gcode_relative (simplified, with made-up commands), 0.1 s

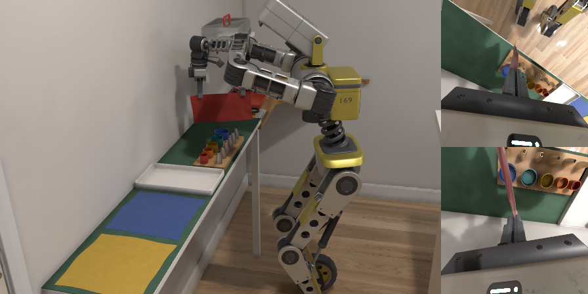R 482 -117 221, 4 0 -100, -10 99 0, 2. L 308 -128 222, 0 0 -100, -10 100 0, 2. Base. Camera 335 1868 856, 3 -92 -40, -100 -2 -4

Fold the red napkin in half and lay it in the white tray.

T1 G91 G1 X0.0 Y0.0 Z0.0 A0.0 B0.0 C0.0 S3.9
T2 G91 G1 X0.0 Y0.0 Z0.0 A0.0 B0.0 C0.0 S3.9
M100 (base) 0.0 0.0 3.4
